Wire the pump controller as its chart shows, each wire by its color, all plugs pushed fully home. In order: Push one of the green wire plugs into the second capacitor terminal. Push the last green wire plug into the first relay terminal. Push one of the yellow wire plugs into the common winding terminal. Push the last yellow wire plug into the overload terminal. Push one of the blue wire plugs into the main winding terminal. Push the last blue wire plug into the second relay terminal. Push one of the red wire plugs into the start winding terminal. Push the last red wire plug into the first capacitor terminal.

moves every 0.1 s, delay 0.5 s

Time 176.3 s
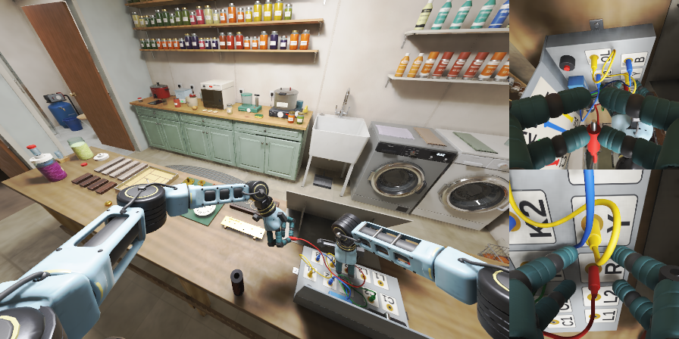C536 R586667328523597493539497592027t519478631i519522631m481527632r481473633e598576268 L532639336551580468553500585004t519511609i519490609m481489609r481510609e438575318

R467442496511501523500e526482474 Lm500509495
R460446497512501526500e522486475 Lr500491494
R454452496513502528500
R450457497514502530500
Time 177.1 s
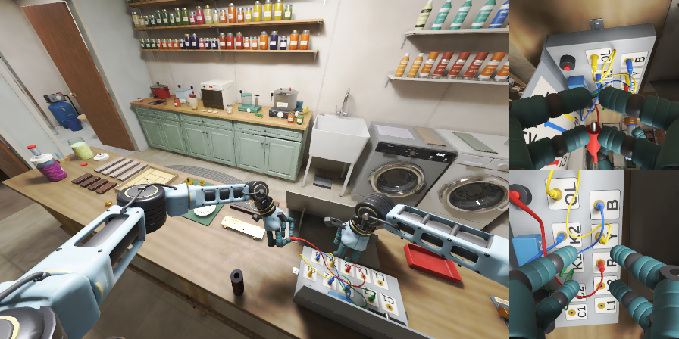C536 R574636327493599509542495591027t519478631i519522631m481522631r481478632e613563257 L531639336551580468553500585004t519511609i519490609m481489609r481510609e438575318

R464497505510501519500
R474502506506500512500 Lr500490494
R485504504503500506500
hold
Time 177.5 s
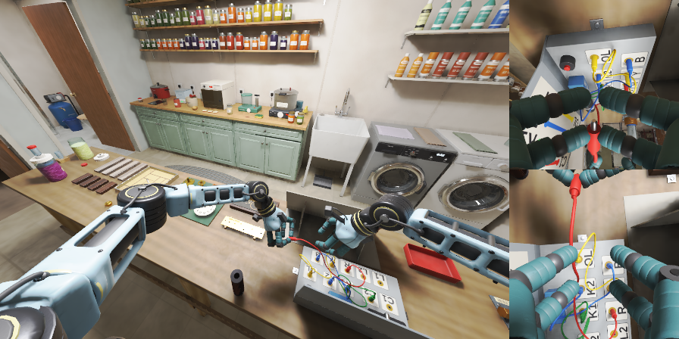C536 R556623328461588526546494589027t519478631i519522631m481522631r481478632e618564249 L532639336551580468553500585004t519511609i519490609m481489609r481511609e438576318

Lm500510494
hold
hold
R496505501501500502500
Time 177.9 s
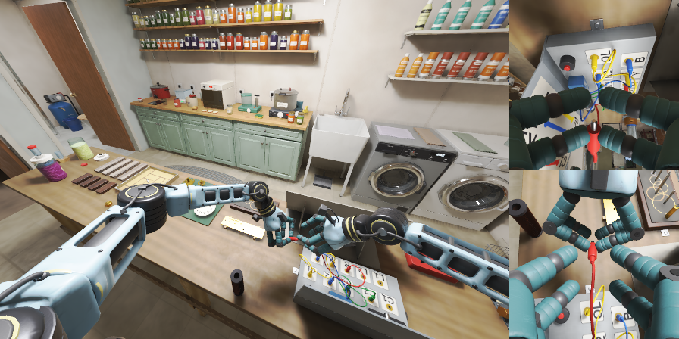C536 R542620330442572537548494587027t519478631i519522631m481522631r481478632e618569247 L532639336551580468553500585004t519511609i519490609m481489609r481511609e438576318

R492511504502500504500 Lm500510493
R488514506 Lr500490493
R487512506
R488509505
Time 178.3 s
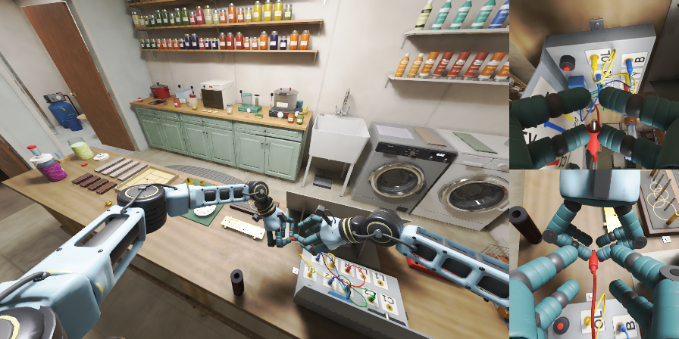C536 R541621330440571538548494587027t519478631i519522631m481522631r481478632e618570248 L532639336551580468553500585004t519511609i519490609m481489610r481510610e438576318

R491506503 Lr500490492
hold
hold
Lm500510492
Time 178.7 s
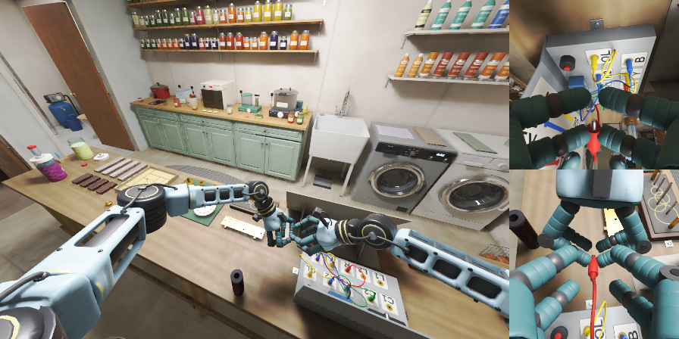C536 R538624332438568539548494587027t519478631i519522631m481522631r481478632e616573249 L532639336551580468553500585004t519511609i519490609m481489610r481510610e438576318

hold
hold
Rm500495500r500506500
Rm500491498r500509498
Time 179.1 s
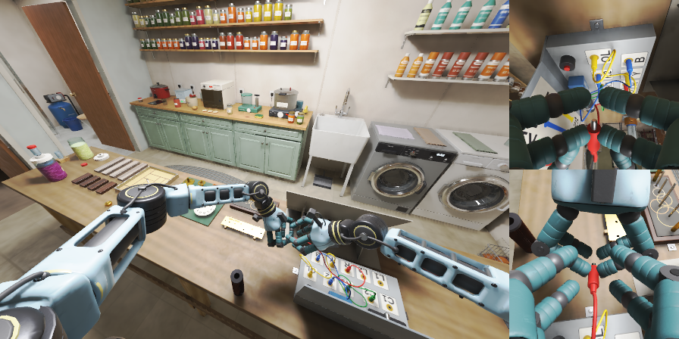C536 R536626334438568539548494587027t519478631i519522631m481522631r481478632e615574251 L532639336551580468553500585004t519511609i519490609m481489610r481510610e438575318

Rr500509498
Rm500491497r500509497
Rm500491497r500509497 Lr500491491
Rm500492497r500508497
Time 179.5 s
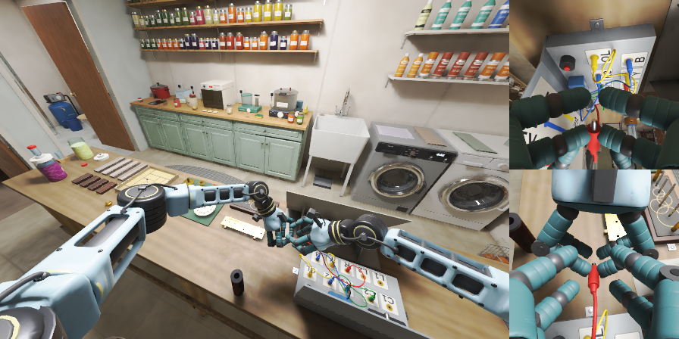C536 R536626334438568539548494587027t519478631i519522631m481522631r481478632e614574251 L532639336551580468553500585004t519511609i519490609m481490609r481510610e438576318

Rm500492497r500508497
Rm500492496r500508496
Lr500490492
hold
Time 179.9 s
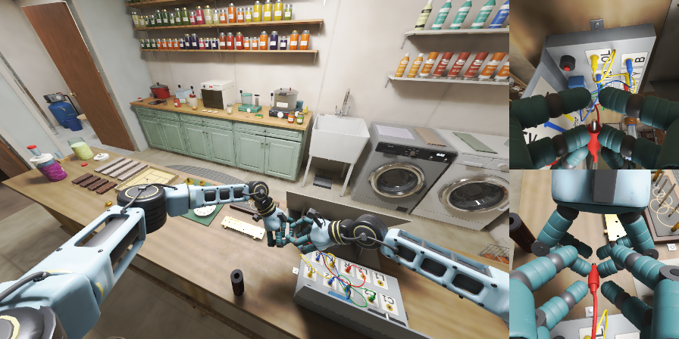C536 R536626334438568539548494587027t519478631i519522631m481513629r481488629e614574251 L532639336551580468553500585004t519511609i519490609m481490609r481510610e438576318

Lr500490493
Rm500493497 Lm500509493
hold
hold
Lt500509500i500490501m500499495r500500495
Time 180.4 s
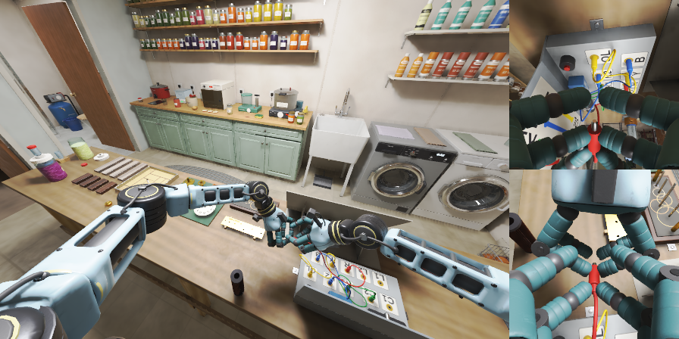C536 R536626334438568539548494587027t519478631i519522631m481509628r481491628e614574251 L532639336551580468553500585004t519511609i519490609m481490609r481511608e438575318

Lm500497495r500501495
Li500491500m500496495r500503495
Lm500495498r500503498
Lm500494501r500505500
Lt500501500m500494504r500506504
Lm500496505r500505505
Lr500504504
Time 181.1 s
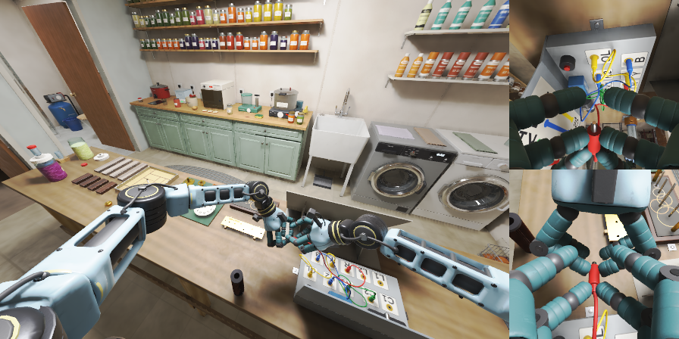C536 R536626334438568539548494587027t519478631i519522631m481509628r481491628e614574251 L532639336551580468553500585016t519517609i519484610m481488606r481512607e438575318

hold
hold
R504497497499500499500 L498496500
R513494492497500496500 L494491502
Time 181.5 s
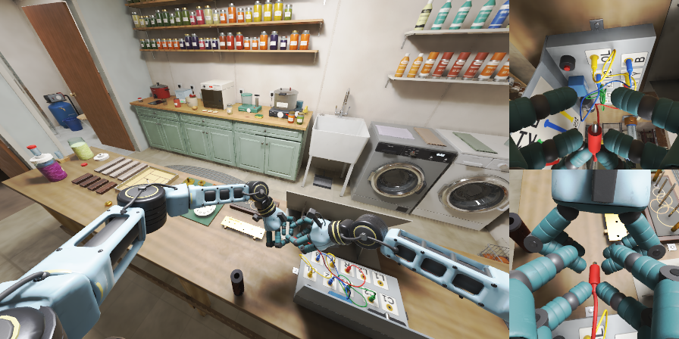C536 R536626334438568539548494587027t519478631i519522631m481509628r481491628e614574251 L532639336551580468553500585023t519520609i519480609m481483605r481516605e438575318

R526492486495501491500e509482493 L491485504
R541492480492501485500 L489483505
R551495476490501482500 L489484505
R557499473488501481500 L490486504
R559503473488501481500 L492488504
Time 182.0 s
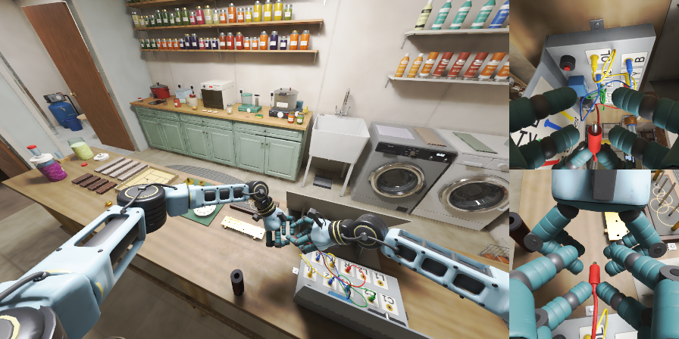C536 R536626333438568539548494587027t519478631i519522631m481509628r481491628e615574251 L531639336551580468553500585024t519520609i519480609m481480609r481520609e438575318

R559506473488501482500 L493489503
R559510474489501482500 L494490502
R558513474489502482500 L494491502
R557517474489502482500 L494491502
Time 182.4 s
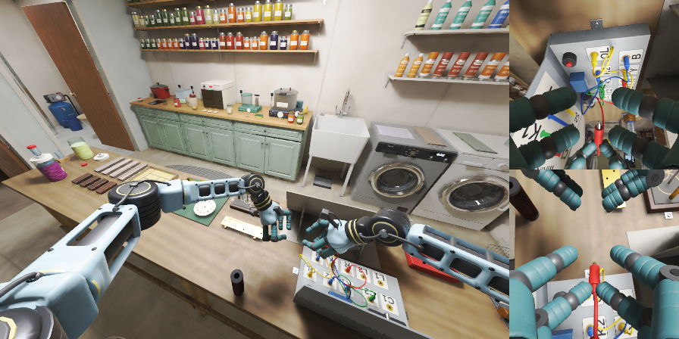C536 R550624327451581533549494587027t519478631i519522631m481509628r481491628e619568247 L528633338551580468553500585024t519520609i519480609m481480609r481520609e435573319

R556521474489502483500e504496489 L494492502
R554526476489501483500e502498494 L495493502
R553530477489501483500e501500497 L495493501
R549535478489501483500 L496494501
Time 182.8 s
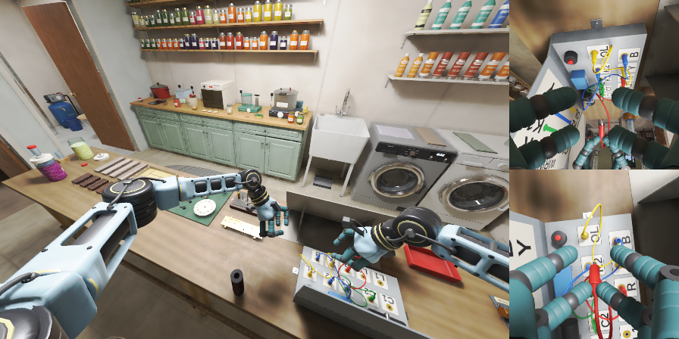C536 R570627318469592522549496587027t519478631i519522631m481509628r481491628e623563239 L526630340551580468553500585024t519520609i519480609m481480609r481520609e433571319

R545541479489501483500 L496494501
R537544483490501484500 L496495501
R527545487492501487500 L496496501
R517540491494501490500 L497497500
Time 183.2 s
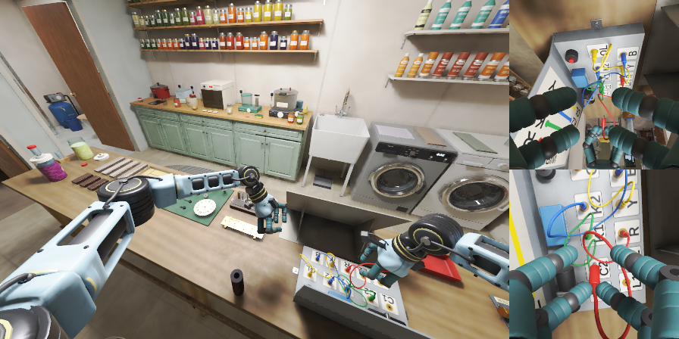C536 R590635309487599510550497587027t519478631i519522631m481509628r481491628e624562234 L524627341551580468553500585024t519520609i519480609m481480609r481520609e431570319

R509532495
R504521497
hold
hold
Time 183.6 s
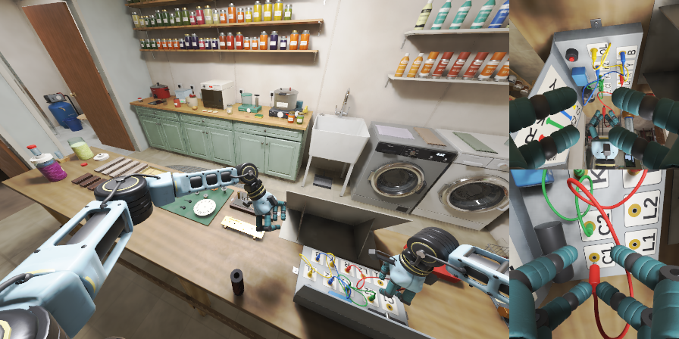C536 R605648302505600498551499586027t519478631i519522631m481509628r481491628e624564235 L523625342551580468553500585024t519520609i519480609m481480609r481520609e431569319

hold
hold
hold
hold
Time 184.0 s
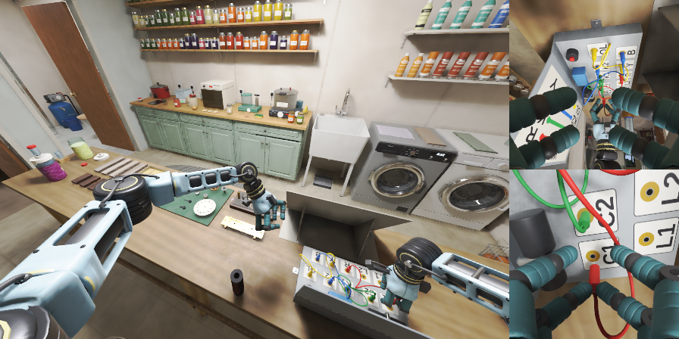C536 R608659300512599493551500586027t519478631i519522631m481509628r481491628e622568239 L523625342551580468553500585024t519520609i519480609m481480609r481520609e430569318

L498500500
hold
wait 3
R499502499498500497500
R498505499495500495500
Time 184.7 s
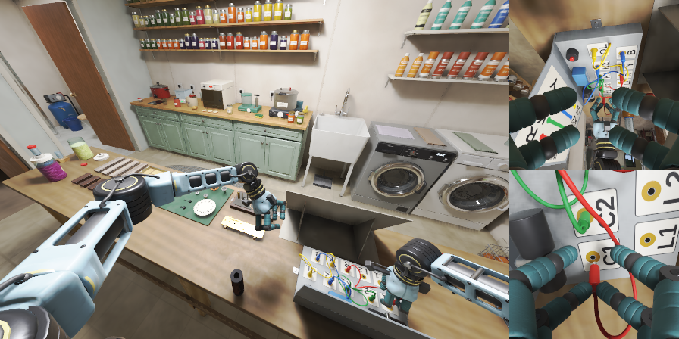C536 R609659300512599494551499586027t519478631i519522631m481509628r481491628e622568239 L523625342551580468553500585024t519520609i519480609m481480609r481520609e430569318

R498507499493500493500
R498508499493500493500
R498509499
R499509499498500497500
R499508498
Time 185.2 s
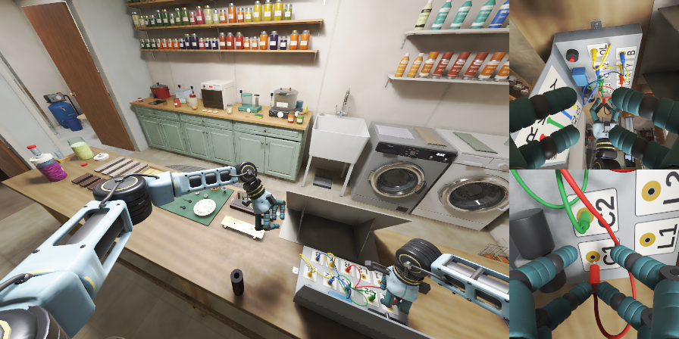C536 R609659300512599493551500586027t519478631i519522631m481509628r481491628e622569239 L522625342551580468553500585024t519520609i519480609m481480609r481520609e430569319

R500506499
hold
hold
R499501499
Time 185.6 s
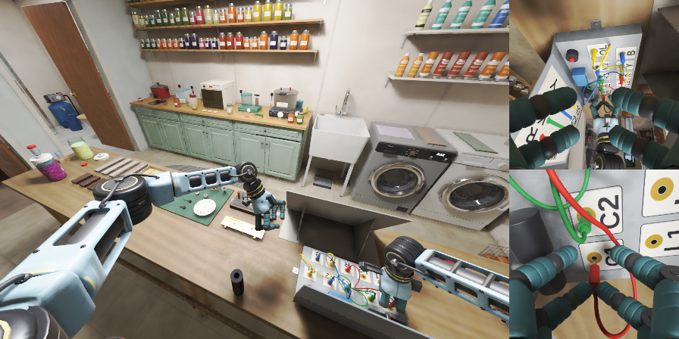C536 R608662300520597486551502586027t519478631i519522631m481509628r481491628e619570245 L522625342551580468553500585024t519520609i519480609m481480609r481520609e430569318

hold
hold
R500503499
R500506499
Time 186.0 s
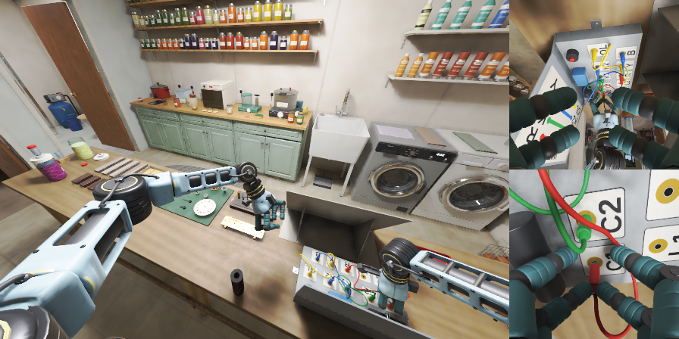C536 R609664300521597485551502586027t519478631i519522631m481509628r481491628e618571246 L522625342551580468553500585024t519520609i519480609m481480609r481520609e430569319

R499508499
R499510499
R500511498
R501512498
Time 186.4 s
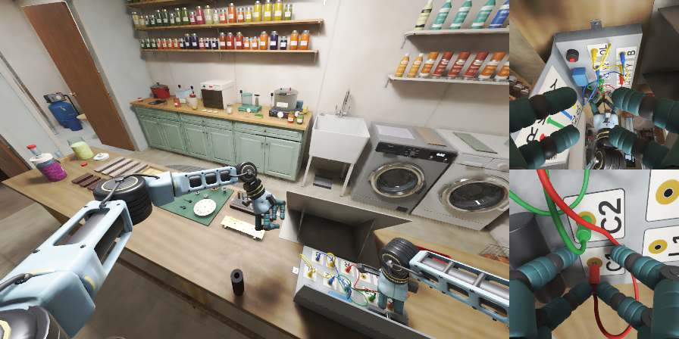C536 R608664300521597485551502586027t519478631i519522631m481509628r481491628e618572246 L522625342551580468553500585024t519520609i519480609m481480609r481520609e430569319

R501513498m500494498
R502514498
R501511498m500494498
hold
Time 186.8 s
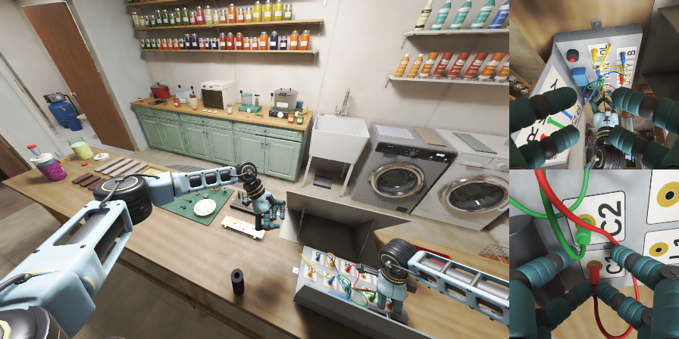C536 R609666301521597485551502586027t519478631i519522631m481508627r481491627e618572247 L523625342551580468553500585024t519520609i519480609m481480609r481520609e431569319

R501508498
R501504498
R501502498
R501500498
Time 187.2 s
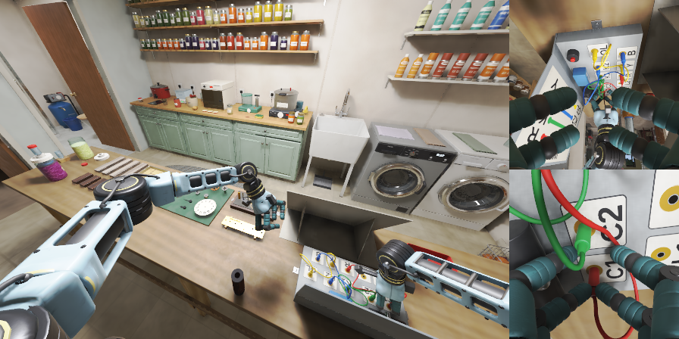C536 R609667301522596485552502586027t519478631i519522631m481508626r481491627e618573248 L523625342551580468553500585024t519520609i519480609m481480609r481520609e431569319

R501500498
hold
L500499498
R500501498
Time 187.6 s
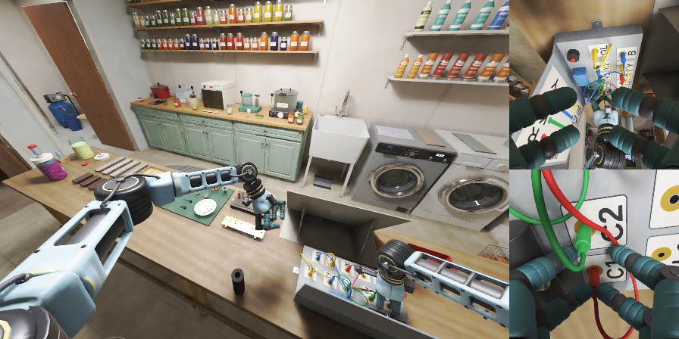C536 R609667301522596485551502586027t519478631i519522631m481509626r481491626e618573249 L523625343551580468553500585024t519520609i519480609m481480609r481520609e432569319

Rm500493497
hold
Rm500516505r500484504
Rm500519505r500482505
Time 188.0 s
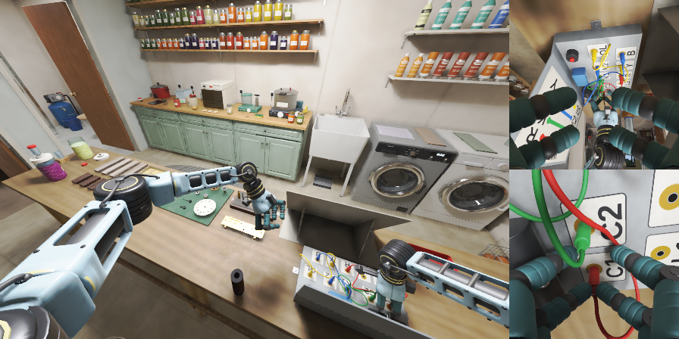C536 R608667301521597485551502586027t519478631i519522631m481509627r481491627e618573247 L522625342551580468553500585024t519520609i519480609m481480609r481520609e431569319

Rm500520505r500480505
Rm500509502r500492502
R500493499m500499500r500501500
R500483498r500504499
R502469497m500496499r500504499
R505455495
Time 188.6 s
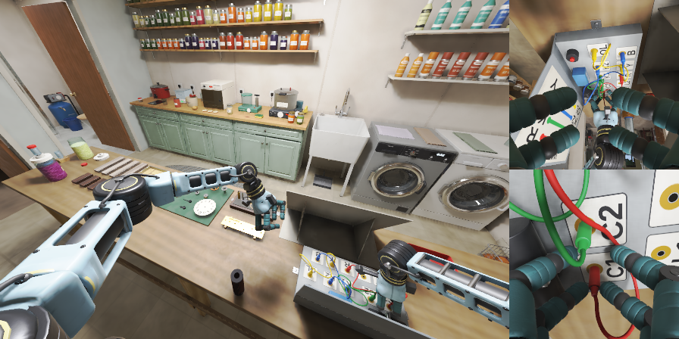C536 R608667300521597485551502586027t519478631i519522631m481517630r481483630e618573247 L523625342551580468553500585024t519520609i519480609m481480609r481520609e430569319

R512446492
R519443488m500499500e514473474
R524448484
R527457482
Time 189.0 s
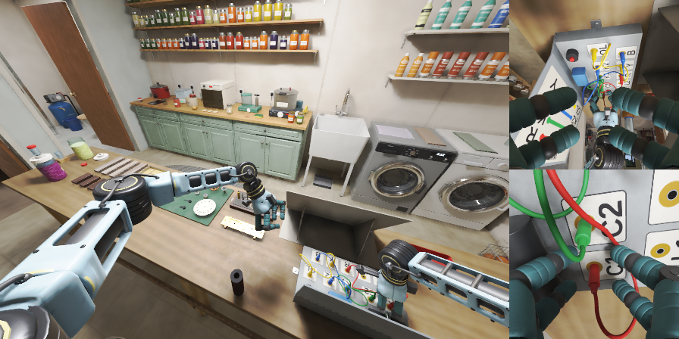C536 R609665300521597485551502586027t519478631i519522631m481525632r481476632e618572246 L522625342551580468553500585024t519520609i519480609m481480609r481520609e430569318

R524467483
R519476487
R512485492
R506492495
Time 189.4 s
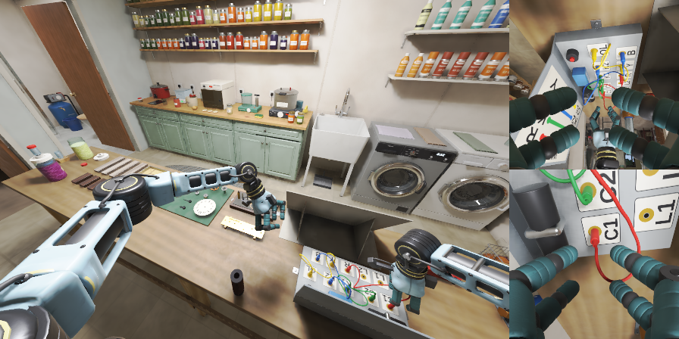C536 R612649298521597486551502586027t519478631i519522631m481523631r481478631e623565239 L522625342551580468553500585024t519520609i519480609m481480609r481520609e430569318

hold
hold
hold
hold
